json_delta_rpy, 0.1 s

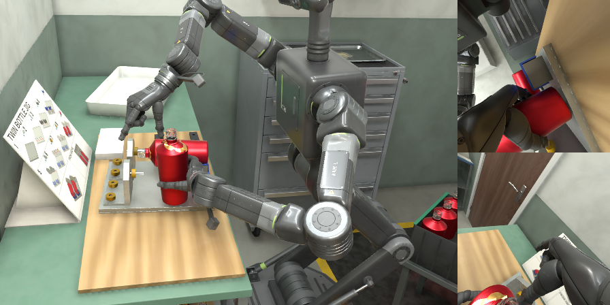R 522 103 243, 18 11 -98, 86 46 21, 72, tips 15 -12 123, 16 105 124, 6 44 74, -10 41 66, -22 39 59. L 443 81 95, 73 -62 -29, 66 75 4, 67, tips 14 0 124, 21 -83 126, 4 -82 126, -13 -83 121, -28 -87 109. Base. Camera 554 1194 762, -21 -86 -46, -98 21 5

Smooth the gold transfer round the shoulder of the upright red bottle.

{"left": {"grip": 0.55, "thumb": {"thumb_x": 1.4, "thumb_y": 0.0, "thumb_z": 0.0}}}
